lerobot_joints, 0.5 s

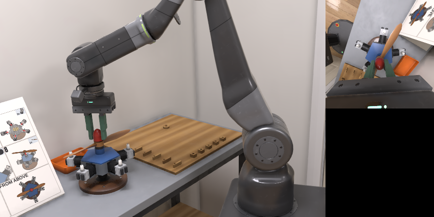R joints -11 27 87 0 66 -87, 527 23 972, 0 0 -100, 99 14 0, 26. Torso joints 405. Base. Camera -27 988 1424, 32 -89 -33, -94 -32 -6
{"j1.pos": -10.9, "j2.pos": 27.4, "j3.pos": 86.8, "j4.pos": -0.1, "j5.pos": 65.9, "j6.pos": -87.4, "grip.pos": 24, "t1.pos": 405.0, "forward.pos": 0.0, "left.pos": 0.0, "turn_left.pos": 0.0}

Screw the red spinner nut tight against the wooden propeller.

{"j1.pos": -10.7, "j2.pos": 27.2, "j3.pos": 86.9, "j4.pos": 0.0, "j5.pos": 65.9, "j6.pos": -22.0, "grip.pos": 0, "t1.pos": 405.1, "forward.pos": -0.1, "left.pos": 0.0, "turn_left.pos": 0.0}
